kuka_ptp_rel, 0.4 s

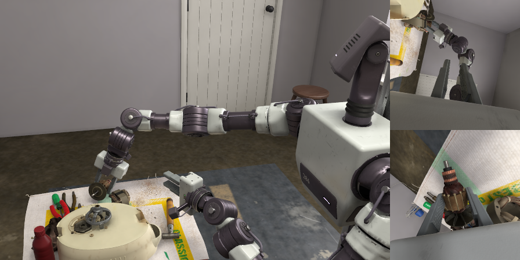R joints 71 37 -46 33 -67 -35 5, 700 -459 38, 37 -12 -92, -80 47 -38, 46. L joints 30 4 -49 110 -17 -30 -56, 504 -213 216, 50 -87 0, 0 0 100, 22. Torso joints 479. Camera 657 718 828, -23 -87 -43, -97 24 2

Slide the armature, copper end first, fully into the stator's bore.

R: PTP_REL {A1 3.95, A2 6.76, A3 0.10, A4 18.73, A5 -14.64, A6 1.98, A7 4.54}
R: GRIP(36.8)
L: PTP_REL {A1 0.05, A2 0.01, A3 0.04, A4 -0.01, A5 -0.06, A6 0.00, A7 0.09}
